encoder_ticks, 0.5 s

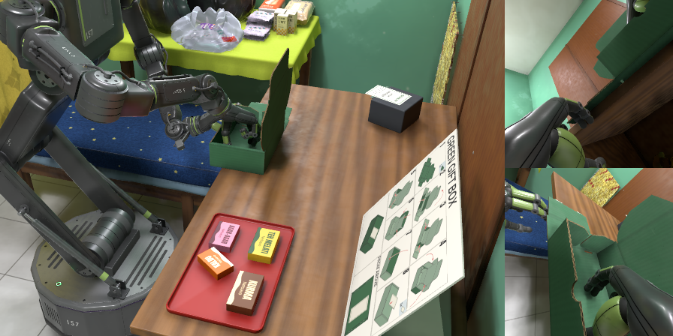R joints 76 31 -101 97 49 -42 30, 508 -37 818, 13 -8 -99, 63 78 2, 55, tips 15 12 124, 24 82 125, 7 82 125, -10 40 66, -21 39 59. L joints 3 25 -57 75 -106 -77 132, 446 188 744, 95 17 -27, -27 -4 -96, 54, tips 15 -12 125, 24 -82 125, 6 -82 125, -10 -40 66, -21 -40 59. Torso joints 407. Base. Camera 872 -1246 1615, -22 79 -57, 96 28 2
2917,2406,902,3156,2606,1570,2389,55,15,12,124,24,82,125,7,82,125,-10,40,66,-21,39,59,2088,2331,1399,2904,839,1171,3555,54,15,-12,125,24,-82,125,6,-82,125,-10,-40,66,-21,-40,59,407,0,0,2048

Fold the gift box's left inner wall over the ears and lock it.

2898,2406,892,3148,2591,1577,2394,64,22,3,124,25,83,126,6,82,125,-10,41,65,-21,39,59,2053,2396,1435,3107,921,1250,3414,54,15,-12,125,24,-81,125,6,-81,125,-10,-40,66,-21,-40,59,407,0,0,2048
